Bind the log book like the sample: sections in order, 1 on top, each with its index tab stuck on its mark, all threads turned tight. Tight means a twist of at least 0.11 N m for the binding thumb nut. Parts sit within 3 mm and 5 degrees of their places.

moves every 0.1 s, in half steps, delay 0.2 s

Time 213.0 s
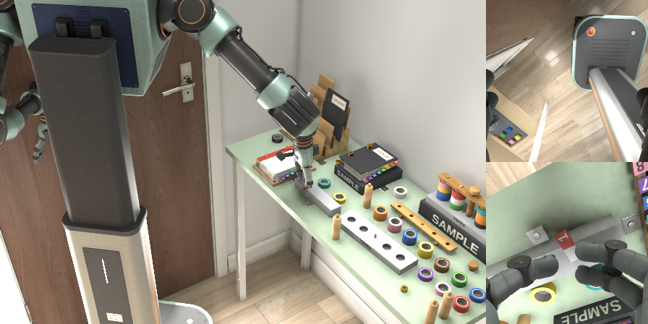C536 R544790622509599506483496599013t500484630i512515630m488514631e527686555 L356770626499600499598501481126t500575645i512426647m488426647e342694551

R498510499
R500506500
hold
hold
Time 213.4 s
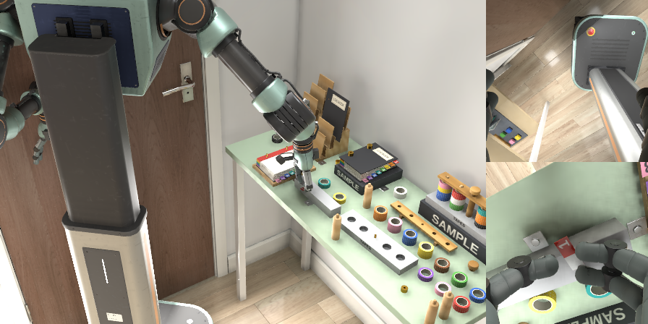C536 R544794622509599506484496599013t500484630i512515630m488514631e524690555 L356770626499600499598501481126t500575645i512426647m488426647e342694551

hold
R498506499498496499500
R496512499498490499500
R496516499498486499500
R498514499500486500500
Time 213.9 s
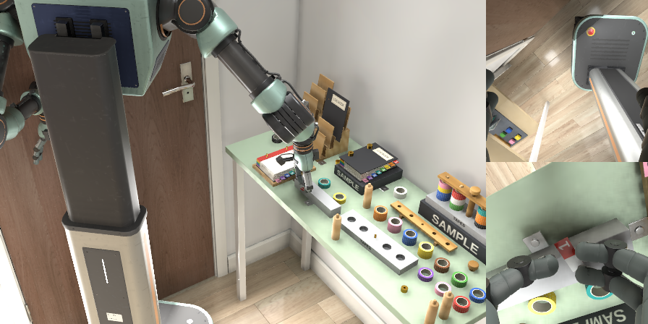C536 R544794622509599506482496598013t500484630i512515630m488514631e523691555 L356770626499600499598501481126t500575645i512426647m488426647e342694551

R498508501500492500500
hold
Rm500501501
Rm500502502
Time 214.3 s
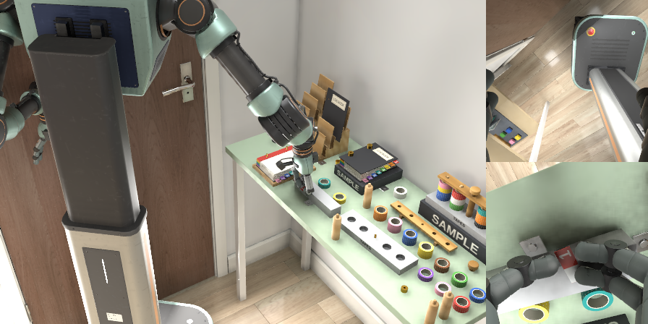C536 R544797622509599506474496597013t500484630i512515630m488514630e521693556 L356770626499600499598501481126t500575645i512426647m488426647e342694551

Rt500504500i500496501m500497502
Rt500505500m500496501
Rt500505500i500495500
Rt500499500i500495500m500496501
Ri500497500m500496501
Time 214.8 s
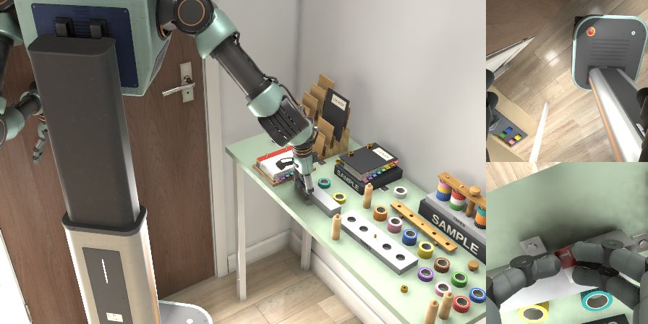C536 R544797622509599506474497596007t500487630i512512631m488511630e521693556 L356770626499600499598501481126t500575645i512426647m488426647e342694551

Ri500500499m500496501
Rt500500499i500499499m500499500
Rt500503498i500498499m500501500
Rt500504498i500497499m500500499
